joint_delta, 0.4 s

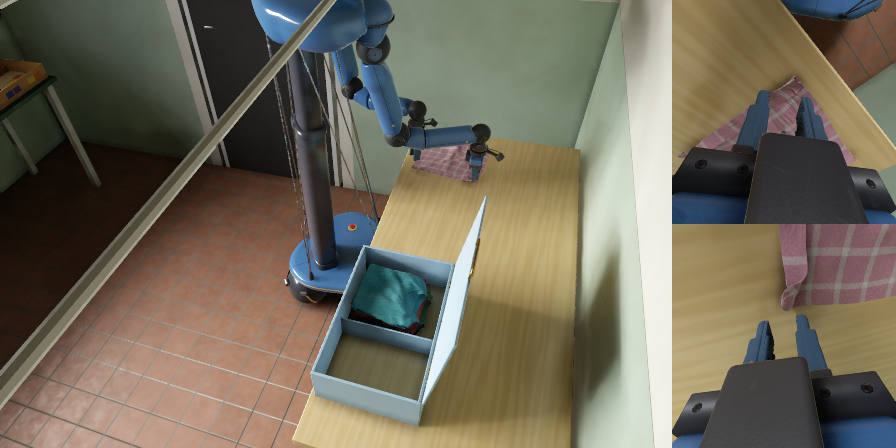R joints 16 8 84 8 -88 -157, 490 -304 68, 10 11 -99, 63 77 15, 27. L joints -56 6 89 0 -96 -127, 304 -111 86, 0 0 -100, 4 100 0, 32. Torso joints 787. Base. Camera -509 -1739 1469, 18 69 -70, 95 -32 -7

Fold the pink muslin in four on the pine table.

R491507511490475512506 L516499512500489636503 B500500500
